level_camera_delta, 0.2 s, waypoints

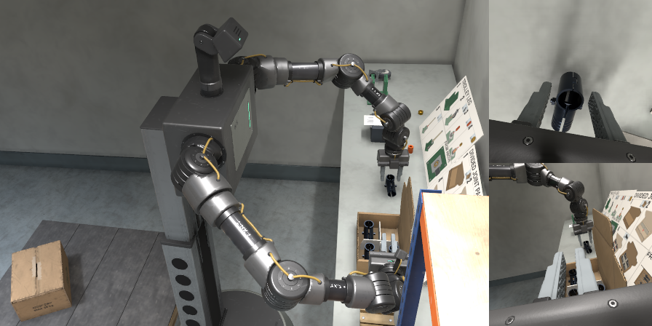R 331 1144 1072, 17 0 99, 99 0 -17, 14. L 465 1350 1582, 0 100 0, 100 0 -9, 50. Base. Camera 1394, -5 62 79, 100 7 0

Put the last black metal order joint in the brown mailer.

R500500500 L500499500500500500460 B500500500
